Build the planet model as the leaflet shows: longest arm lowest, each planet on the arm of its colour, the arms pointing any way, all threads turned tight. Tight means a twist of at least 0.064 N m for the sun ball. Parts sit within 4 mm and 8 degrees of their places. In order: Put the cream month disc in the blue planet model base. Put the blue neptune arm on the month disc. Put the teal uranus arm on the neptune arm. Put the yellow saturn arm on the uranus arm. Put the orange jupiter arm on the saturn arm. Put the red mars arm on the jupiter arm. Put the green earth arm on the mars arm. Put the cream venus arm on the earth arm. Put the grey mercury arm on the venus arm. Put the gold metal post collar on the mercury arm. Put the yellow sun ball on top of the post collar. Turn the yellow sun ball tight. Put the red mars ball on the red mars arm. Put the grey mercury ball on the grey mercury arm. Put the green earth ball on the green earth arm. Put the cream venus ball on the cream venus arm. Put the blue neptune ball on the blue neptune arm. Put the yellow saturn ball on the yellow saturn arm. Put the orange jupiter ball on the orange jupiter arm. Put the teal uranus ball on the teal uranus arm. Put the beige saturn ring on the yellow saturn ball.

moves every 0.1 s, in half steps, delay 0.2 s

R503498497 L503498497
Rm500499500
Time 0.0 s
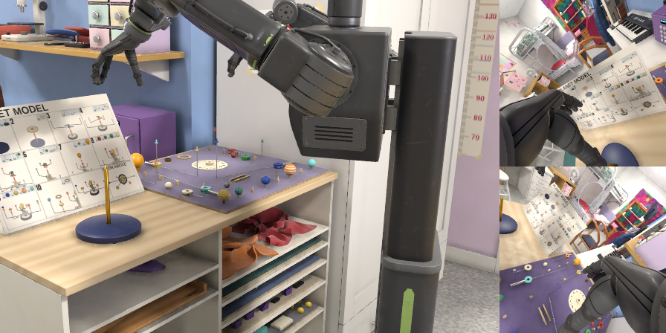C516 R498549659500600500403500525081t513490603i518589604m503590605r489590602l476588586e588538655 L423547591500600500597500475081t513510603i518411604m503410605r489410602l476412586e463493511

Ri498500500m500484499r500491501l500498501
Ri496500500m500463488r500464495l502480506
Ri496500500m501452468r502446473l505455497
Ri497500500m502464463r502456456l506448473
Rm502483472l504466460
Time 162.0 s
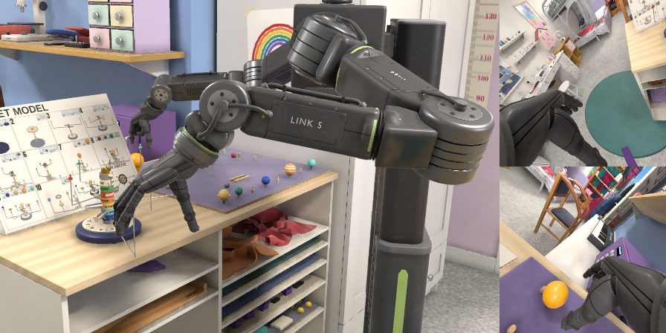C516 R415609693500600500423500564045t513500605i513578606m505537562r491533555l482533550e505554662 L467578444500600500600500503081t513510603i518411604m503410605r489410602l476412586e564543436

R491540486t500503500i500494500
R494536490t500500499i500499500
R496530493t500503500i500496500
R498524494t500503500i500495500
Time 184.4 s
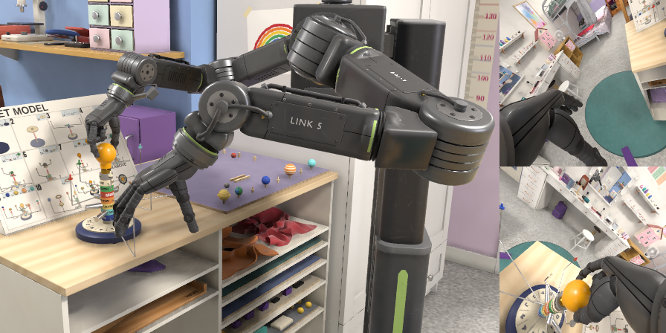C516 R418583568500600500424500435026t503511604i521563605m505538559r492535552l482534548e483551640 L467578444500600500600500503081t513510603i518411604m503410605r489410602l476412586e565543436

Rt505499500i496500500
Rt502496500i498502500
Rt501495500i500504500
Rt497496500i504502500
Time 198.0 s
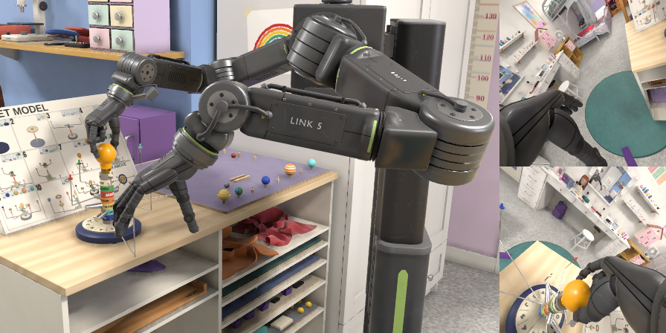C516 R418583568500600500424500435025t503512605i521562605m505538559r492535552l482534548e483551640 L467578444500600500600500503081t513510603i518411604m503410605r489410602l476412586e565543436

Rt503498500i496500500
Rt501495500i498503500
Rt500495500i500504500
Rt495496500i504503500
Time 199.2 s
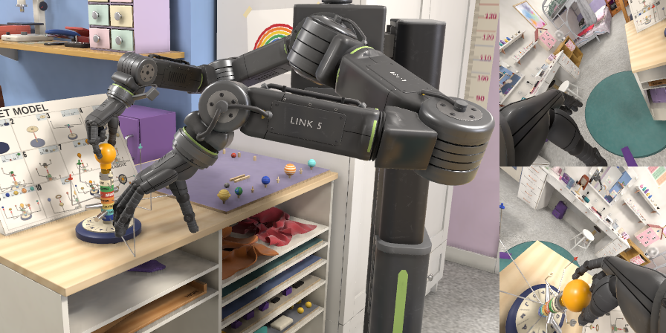C516 R418583568500600500424500435022t492514604i531559605m505538559r492535552l482534548e483551640 L467578444500600500600500503081t513510603i518411604m503410605r489410602l476412586e565543436

Ri493492498
Rt510505500i492492498
Rt511505499i491493497
Rt512506499i491492497
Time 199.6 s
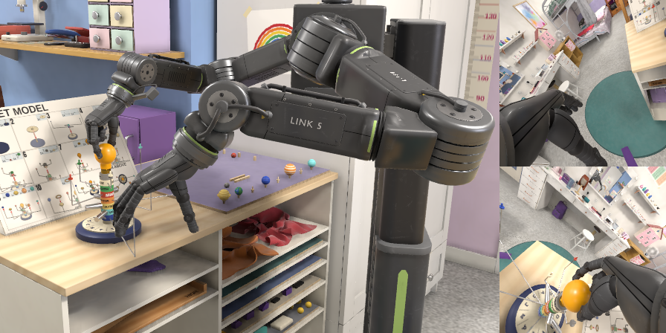C516 R418583568500600500424500435020t496516605i529559605m505538559r492535552l482534548e483551640 L467578444500600500600500503081t513510603i518411604m503410605r489410602l476412586e565543436

Rt512507499i491492498
Rt511509499i492491498
Rt510510499i494490498
Rt504499500i495500500
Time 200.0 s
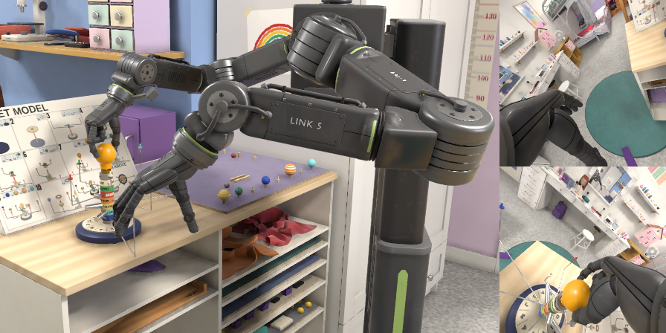C516 R418583568500600500424500435027t504511604i520563605m505538559r492535552l482534548e483551640 L467578444500600500600500503081t513510603i518411604m503410605r489410602l476412586e565543436

Rt502497500i498502500
Rt500495500i499504500
Rt498496500i502503500
Rt492499500i509500500
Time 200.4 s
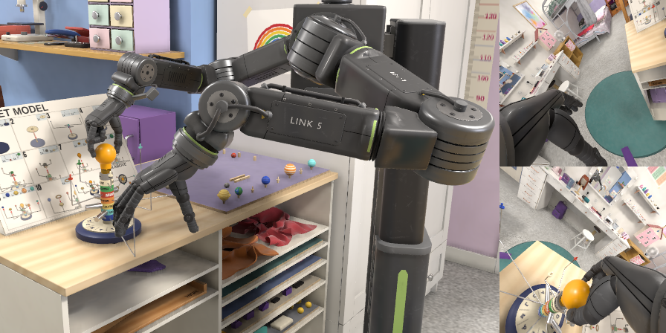C516 R418583568500600500424500435031t511508604i512566605m505538559r492535552l482534548e483551640 L467578444500600500600500503081t513510603i518411604m503410605r489410602l476412586e565543436

Rt485503500i515496500
Rt483507499i517493500
Rt488508499i511492500
Rt497510500i503491500
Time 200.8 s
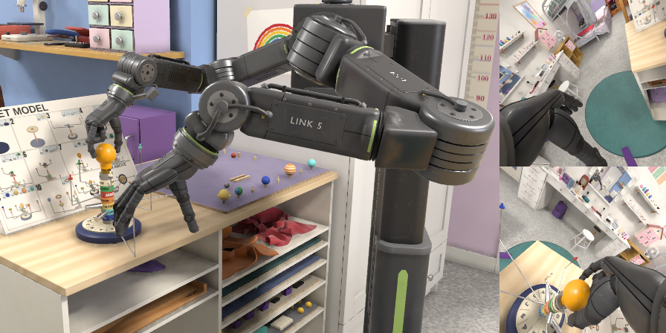C516 R418583568500600500424500435033t500506605i524566605m505538559r492535552l482534548e483551640 L467578444500600500600500503081t513510603i518411604m503410605r489410602l476412586e565543436

Rt504512501i496489499
Rt507512501i493488498
Rt509507501i494490498
Ri493491498
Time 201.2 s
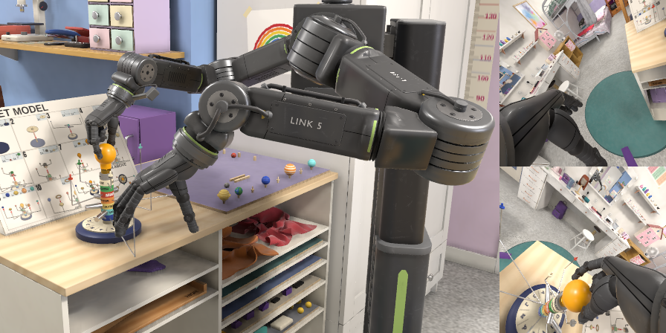C516 R418583568500600500424500435020t494516604i531559605m505538559r492535552l482534548e483551640 L467578444500600500600500503081t513510603i518411604m503410605r489410602l476412586e565543436

Rt510505500i492492497
Rt511506500i491492497
Rt512506499i491492497
Rt512507499i491491498
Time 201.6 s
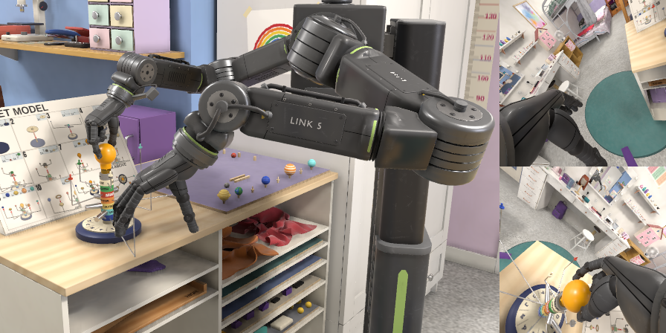C516 R418583568500600500424500435021t496515604i528560606m505538559r492535552l482534548e483551640 L467578444500600500600500503081t513510603i518411604m503410605r489410602l476412586e565543436

Rt512508499i491490498
Rt511509499i493490498
Rt509510499i495489498
Rt503498500i497500500
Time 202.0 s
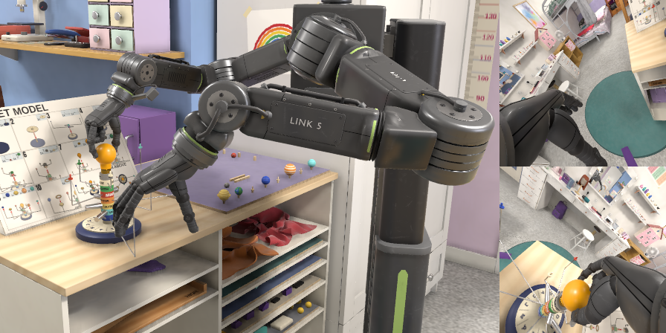C516 R418583568500600500424500435028t507511604i517564605m505538559r492535552l482534548e483551640 L467578444500600500600500503081t513510603i518411604m503410605r489410602l476412586e565543436

Rt500495500i499503500
Rt498495500i501503500
Rt493497500i506502500
Rt487501500i513498500
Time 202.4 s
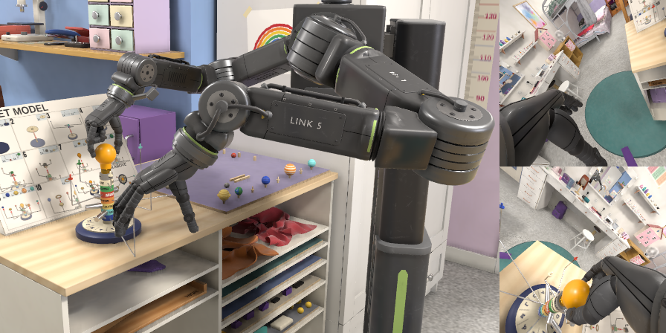C516 R418583568500600500424500435031t512508604i512566605m505538559r492535552l482534548e483551640 L467578444500600500600500503081t513510603i518411604m503410605r489410602l476412586e565543436

R501500502t483505499i517494500
Rt485507499i514493500
Rt493509500i506492500
Rt501511501i498490499
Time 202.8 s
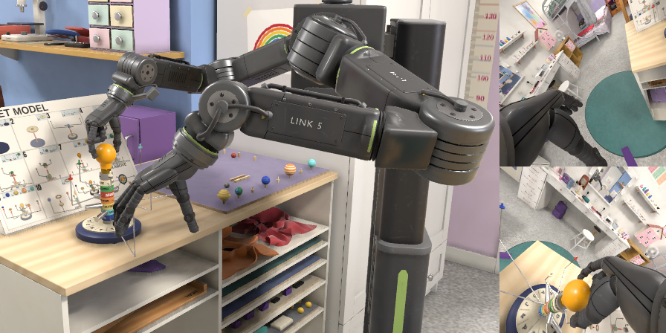C516 R418583568500600500424500435031t497508604i528564605m505538559r492535552l482534548e483551640 L467578444500600500600500503081t513510603i518411604m503410605r489410602l476412586e565543436

Rt507513501i494488498
Rt509508501i494490498
Rt509506501i494491498
Rt509505501i493492498
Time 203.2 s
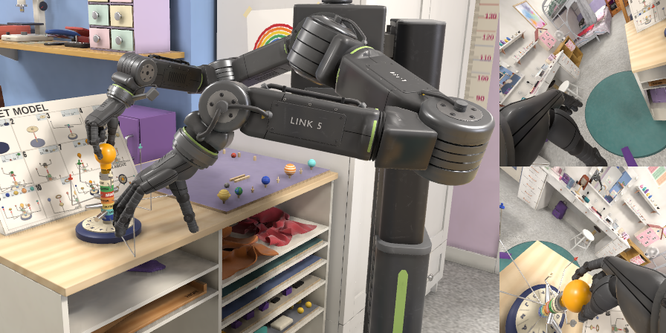C516 R418583568500600500424500435018t494517604i530558605m505538559r492535552l482534548e483551640 L467578444500600500600500503081t513510603i518411604m503410605r489410602l476412586e565543436

Rt510505500i492493498
Rt511506500i491493498
Rt512506499i491492497
Rt512507499i491492498
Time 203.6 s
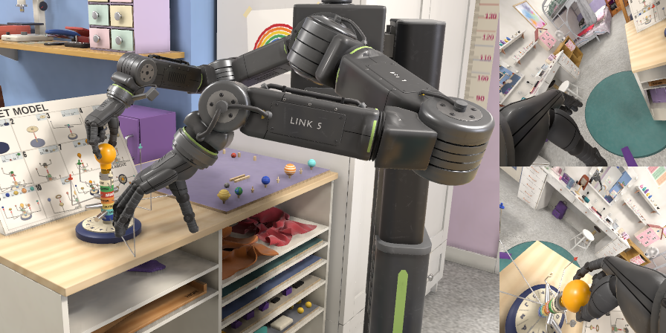C516 R418583568500600500424500435021t498515605i527560606m505538559r492535552l482534548e483551640 L467578444500600500600500503081t513510603i518411604m503410605r489410602l476412586e565543436

Rt511508499i492491498
Rt509509499i494490498
Rt503498500i496500500
Rt501496500i498503500
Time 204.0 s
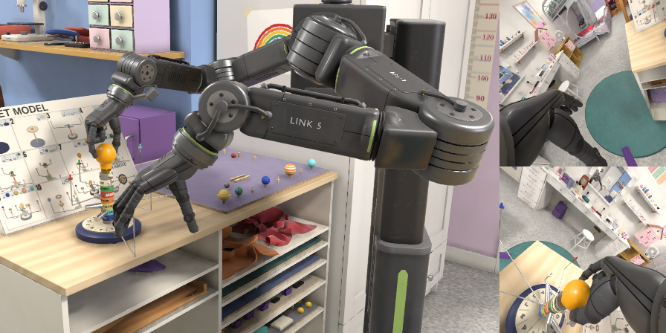C516 R418583568500600500424500435027t508511605i516564605m505538559r492535552l482534548e483551640 L467578444500600500600500503081t513510603i518411604m503410605r489410602l476412586e565543436

Rt500494500i500504500
Rt497496500i504503500
Rt490499500i510500500
Rt484504500i516496500
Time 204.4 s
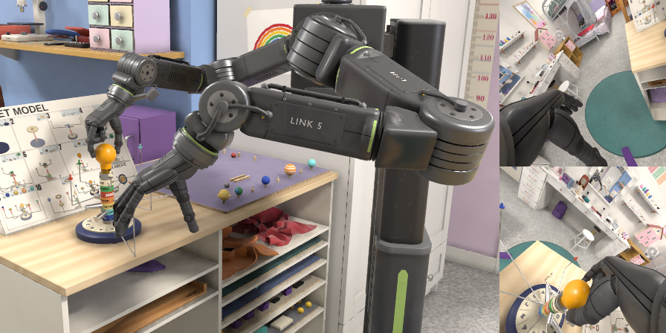C516 R418583568500600500424500435032t511507605i512567605m505538559r492535552l482534548e483551640 L467578444500600500600500503081t513510603i518411604m503410605r489410602l476412586e565543436

Rt483507499i516493500
Rt490509499i510492500
Rt498511500i501490499
Rt505512501i495488498
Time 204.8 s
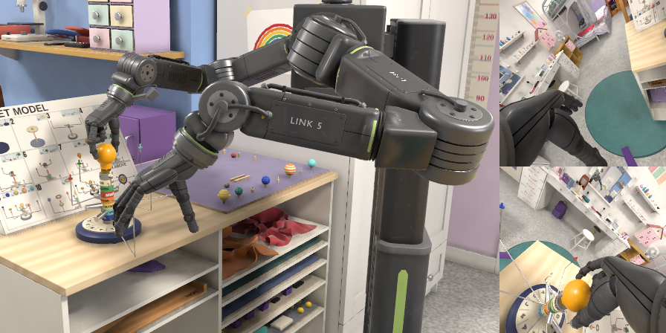C516 R418583568500600500424500435031t496508604i528564606m505538559r492535552l482534548e483551640 L467578444500600500600500503081t513510603i518411604m503410605r489410602l476412586e565543436

Rt507512501i493489498
Rt508506501i494492498
Rt509505501i493492498
Rt510505500i493493498
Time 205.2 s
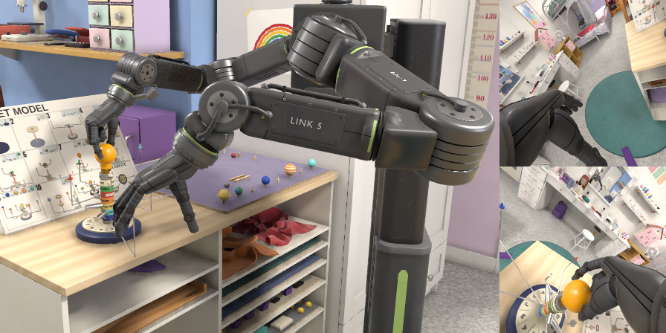C516 R418583568500600500424500435017t494517604i530557605m505538559r492535552l482534548e483551640 L467578444500600500600500503081t513510603i518411604m503410605r489410602l476412586e565543436

Rt511505500i492493498
Rt511506499i491493498
Rt512507499i491492498
Rt511508499i491491498
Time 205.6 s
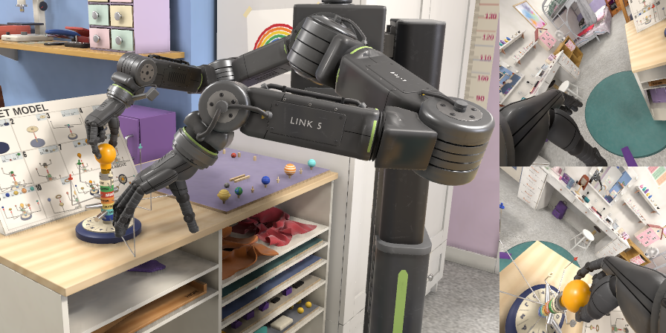C516 R418583568500600500424500435022t499514605i526560605m505538559r492535552l482534548e483551640 L467578444500600500600500503081t513510603i518411604m503410605r489410602l476412586e565543436

Rt510509499i493490498
Rt508510499i495490498
Rt502497500i497502500
Rt500494500i499505500
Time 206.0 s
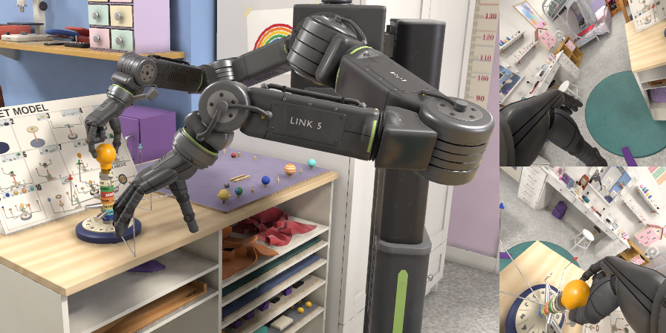C516 R418583568500600500424500435028t509510605i515563605m505538559r492535552l482534548e483551640 L467578444500600500600500503081t513510603i518411604m503410605r489410602l476412586e565543436

Rt498495500i502504500
Rt492497499i508502499
Rt485502499i514497499
Rt482506499i517494500
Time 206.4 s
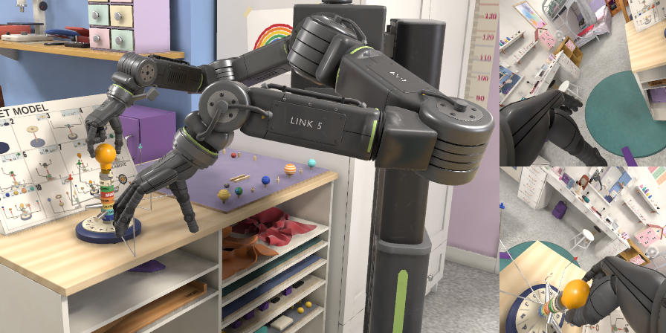C516 R418583568500600500424500435034t512506605i512567605m505538559r492535552l482534548e483551640 L467578444500600500600500503081t513510603i518411604m503410605r489410602l476412586e565543436

Rt487508499i513492500
Rt495510500i505492500
Rt503512501i497489499
Rt507512501i493488498
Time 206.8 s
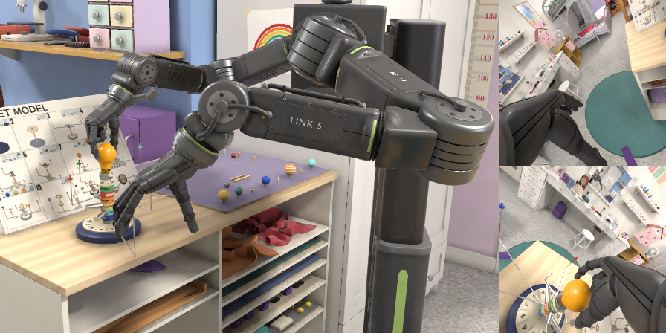C516 R418583568500600500424500435028t493510604i530563605m505538559r492535552l482534548e483551640 L467578444500600500600500503081t513510603i518411604m503410605r489410602l476412586e565543436

Rt509507501i494491498
Rt509506501i494492498
Rt510505501i493493498
Rt511505500i492493498
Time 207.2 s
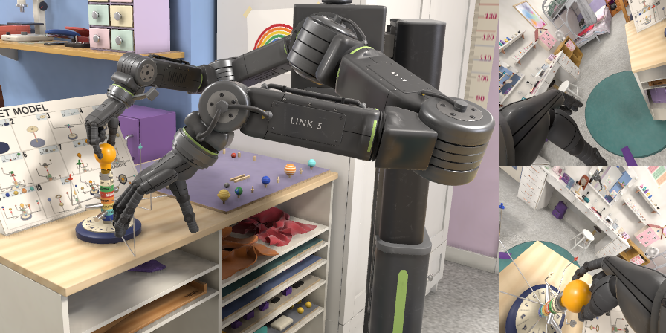C516 R418583568500600500424500435018t494517604i530557605m505538559r492535552l482534548e483551640 L467578444500600500600500503081t513510603i518411604m503410605r489410602l476412586e565543436

Rt512506500i491493498
Rt512506499i491492498
Rt512508499i491491498
Rt511509499i492490498
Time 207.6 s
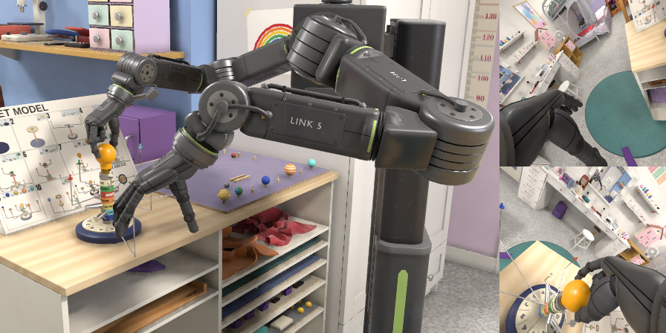C516 R418583568500600500424500435024t500513604i524561605m505538559r492535552l482534548e483551640 L467578444500600500600500503081t513510603i518411604m503410605r489410602l476412586e565543436

Rt509510499i494490498
Rt503499500i496500500
Rt501496500i499503500
Rt500495500i501504500
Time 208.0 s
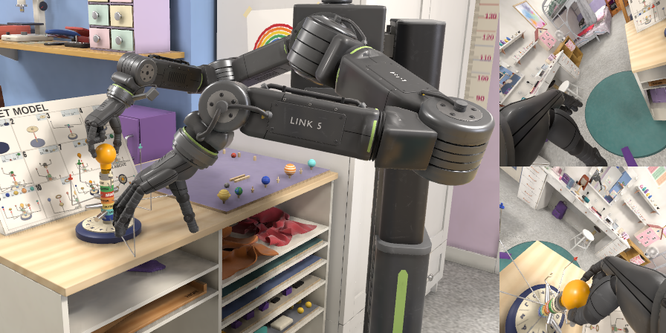C516 R418583568500600500424500435029t511510605i513564605m505538559r492535552l482534548e483551640 L467578444500600500600500503081t513510603i518411604m503410605r489410602l476412586e565543436

Rt495497500i505502500
Rt488500500i511499500
Rt483505500i516495500
Rt484508499i515493500
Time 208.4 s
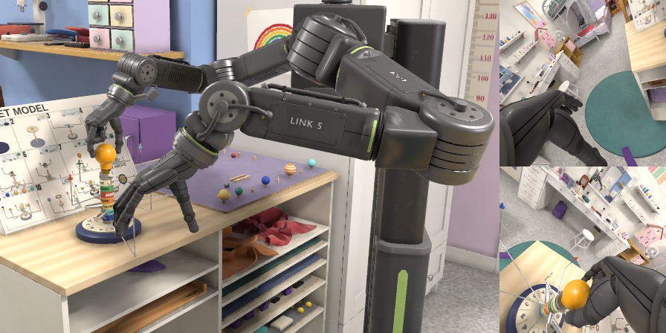C516 R418583568500600500424500435035t511505605i514568605m505538559r492535552l482534548e483551640 L467578444500600500600500503081t513510603i518411604m503410605r489410602l476412586e565543436

Rt492509499i509492499
Rt500511501i500490499
Rt506512501i494488498
Rt509509501
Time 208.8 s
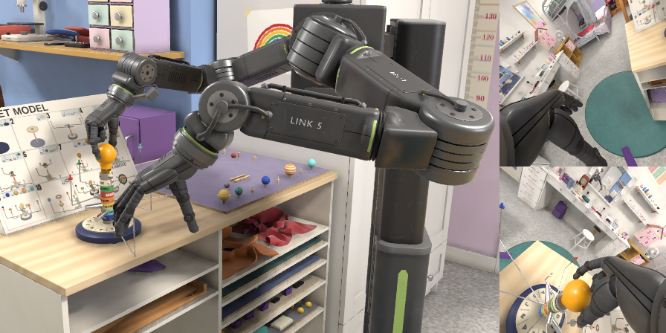C516 R418583568500600500424500435025t492512604i531561605m505538559r492535552l482534548e483551640 L467578444500600500600500503081t513510603i518411604m503410605r489410602l476412586e565543436

Rt509507501i494491498
Rt510506501i493492498
Rt510506500i492492498
Rt511506500i491492498
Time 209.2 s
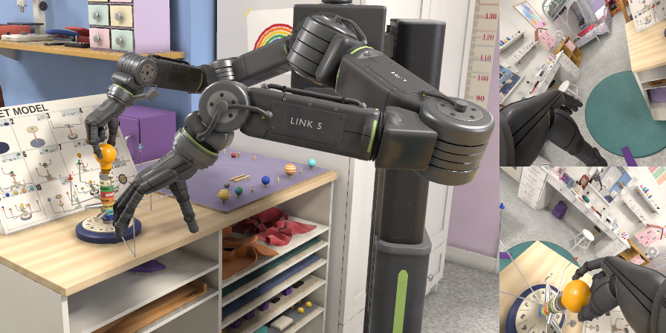C516 R418583568500600500424500435020t495516604i530558605m505538559r492535552l482534548e483551640 L467578444500600500600500503081t513510603i518411604m503410605r489410602l476412586e565543436

Rt512507499i491492498
Rt512507499i491491498
Rt511509499i491490498
Rt509510499i493490498
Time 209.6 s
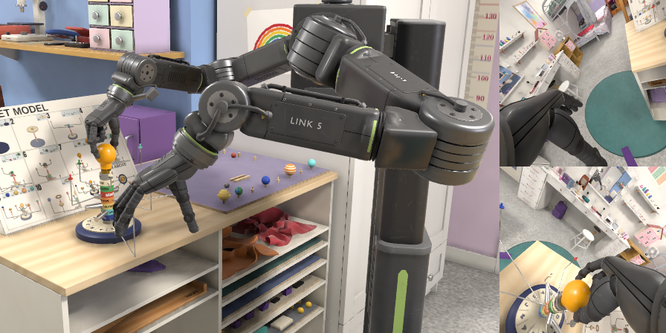C516 R418583568500600500424500435025t502512605i523562606m505538559r492535552l482534548e483551640 L467578444500600500600500503081t513510603i518411604m503410605r489410602l476412586e565543436

Rt504499499i495500499
Rt501497499i498502499
Rt500495500i500504500
Rt498496500i503503500
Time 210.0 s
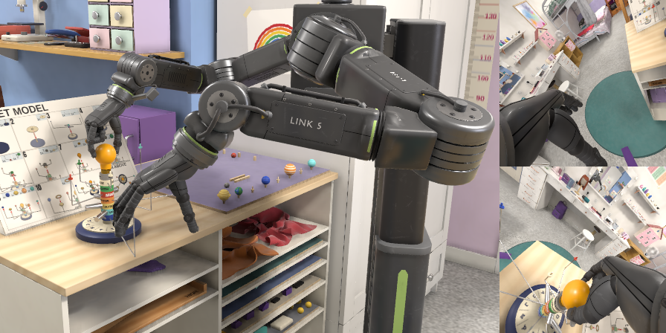C516 R418583568500600500424500435030t512509604i512565605m505538559r492535552l482534548e483551640 L467578444500600500600500503081t513510603i518411604m503410605r489410602l476412586e565543436

Rt492498500i509500500
Rt485503500i515496500
Rt482507499i516493500
Rt488508499i511492500
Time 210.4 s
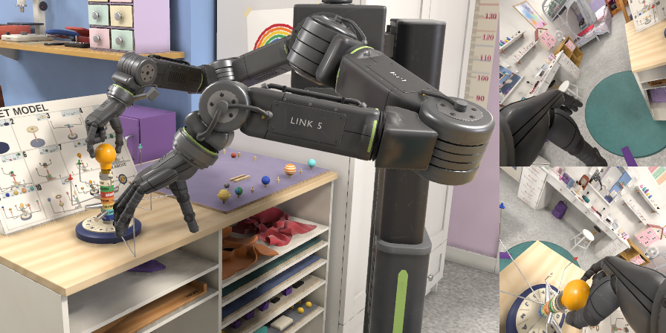C516 R418583568500600500424500435035t509505604i516568605m505538559r492535552l482534548e483551640 L467578444500600500600500503081t513510603i518411604m503410605r489410602l476412586e565543436

Rt497510500i503491499
Rt504512502i496489499
Rt507512501i493489498
Rt508507501
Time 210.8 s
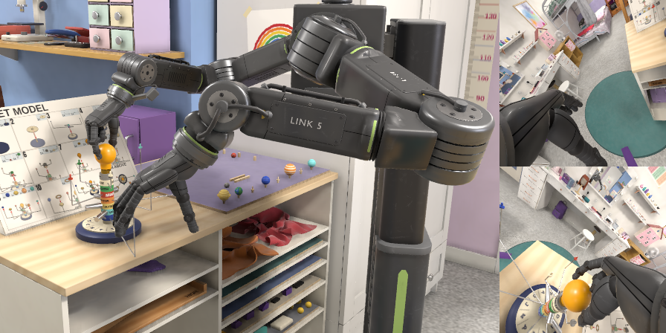C516 R418583568500600500424500435023t493513603i531559605m505538559r492535552l482534548e483551640 L467578444500600500600500503081t513510603i518411604m503410605r489410602l476412586e565543436

Rt509506500i494492498
Rt509505500i493493498
Rt510505500i492493498
Rt511506500i491493498
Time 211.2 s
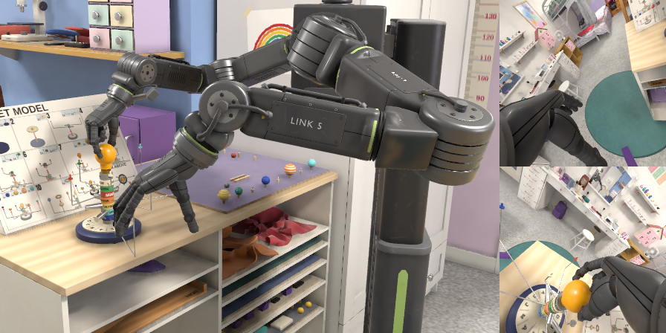C516 R418583568500600500424500435019t496516604i529558605m505538559r492535552l482534548e483551640 L467578444500600500600500504081t513510603i518411604m503410605r489410602l476412586e565543436

Rt512506499i491492498
Rt511508499i491492498
Rt510509499i493491498
Rt508509499i495490498
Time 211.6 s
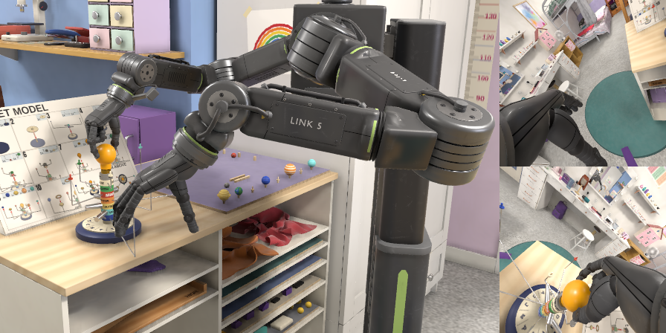C516 R418583568500600500424500435025t504512605i521562605m505538559r492535552l482534548e483551640 L467578444500600500600500503081t513510603i518411604m503410605r489410602l476412586e565543436

Rt502498500i497501500
Rt500494500i499504500
Ri501504500
Rt494496500i506502500
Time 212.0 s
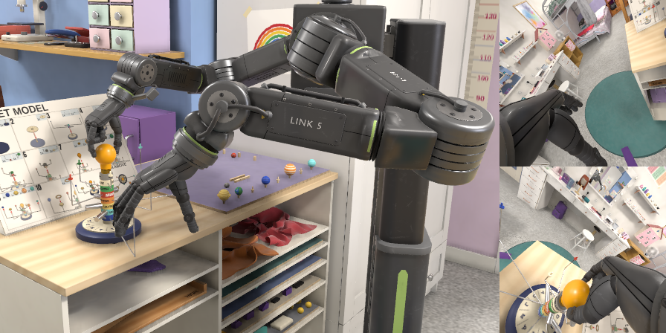C516 R418583568500600500424500435028t512510605i512564605m505538559r492535552l482534548e483551640 L467578444500600500600500503081t513510603i518411604m503410605r489410602l476412586e565543436

Rt487501500i513499500
Rt482506499i517495500
Rt484508499i514493500
Rt493509499i506492499
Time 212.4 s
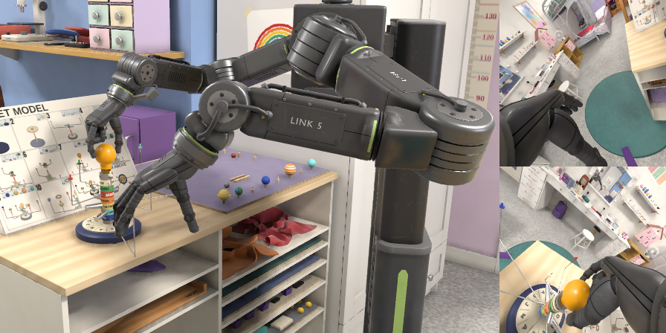C516 R418583568500600500424500435035t506505605i518567605m505538559r492535552l482534548e483551640 L467578444500600500600500503081t513510603i518411604m503410605r489410602l476412586e565543436

Rt502511501i498490499
Rt507513501i494488498
Rt509508502i494490499
Rt508506501
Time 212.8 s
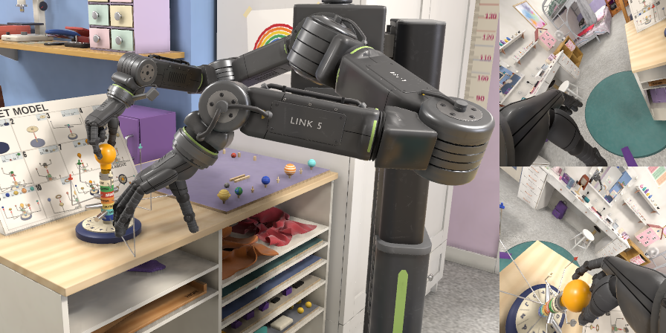C516 R418583568500600500424500435021t493515604i531559605m505538559r492535552l482534548e483551640 L467578444500600500600500503081t513510603i518411604m503410605r489410602l476412586e565543436

Rt509505500i493493498
Rt510505500i492493498
Rt511505499i491493497
Rt512506499i491493497
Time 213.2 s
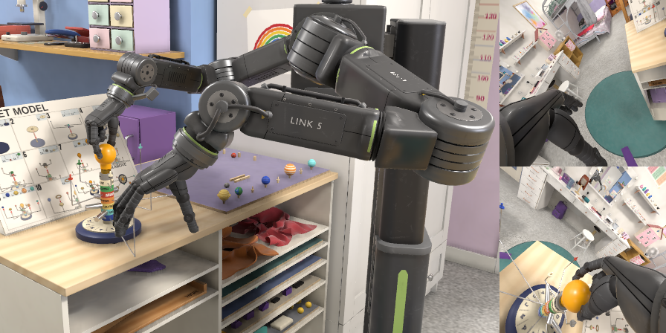C516 R418583568500600500424500435019t496516605i529558605m505538559r492535552l482534548e483551640 L467578444500600500600500503081t513510603i518411604m503410605r489410602l476412586e565543436

Rt512507499i492492498
Rt511508499i492491498
Rt509509499
Rt504498500i496500500
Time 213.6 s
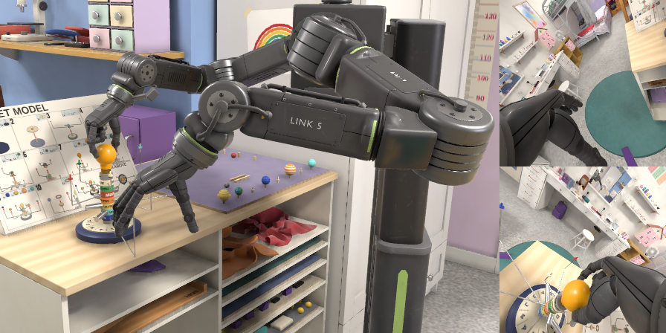C516 R418583568500600500424500435026t505511604i519563605m505538559r492535552l482534548e483551640 L467578444500600500600500503081t513510603i518411604m503410605r489410602l476412586e565543436

Rt501496500i498503500
Rt500494500i499505500
Rt497496500i503503500
Rt490499500i510500500
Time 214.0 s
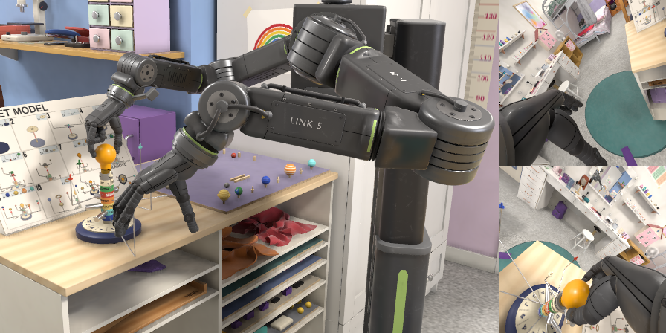C516 R418583568500600500424500435030t511509604i513565605m505538559r492535552l482534548e483551640 L467578444500600500600500503081t513510603i518411604m503410605r489410602l476412586e565543436

Rt484504500i516496500
Rt483507499i517493500
Rt490509499i510492500
Rt498511500i501490499
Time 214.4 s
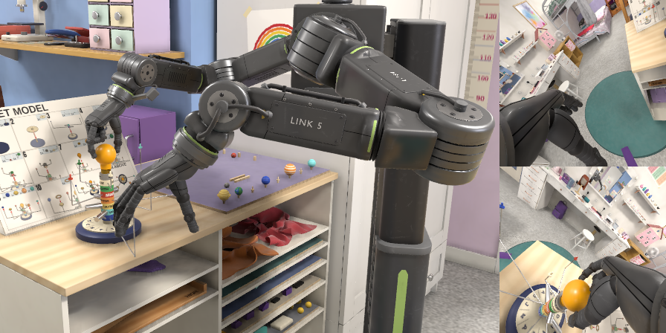C516 R418583568500600500424500435034t502506605i522567605m505538559r492535552l482534548e483551640 L467578444500600500600500503081t513510603i518411604m503410605r489410602l476412586e565543436

Rt506512501i495488498
Rt507512501i493489498
Rt508506501i494491498
Rt509505501i493492499
